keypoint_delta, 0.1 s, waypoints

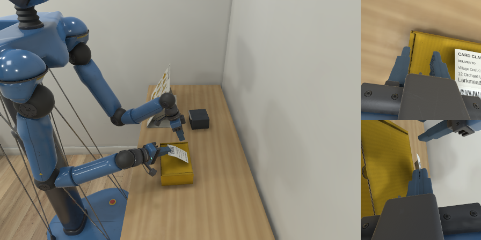R -58 755 813, 74 32 60, 37 -93 4, 0. L 9 766 935, 29 96 3, 10 0 -100, 36. Base. Camera 903, 0 58 81, 100 0 0

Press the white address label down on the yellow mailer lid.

R500530500498504500502496500 L500500498500500500500500500 B500500500
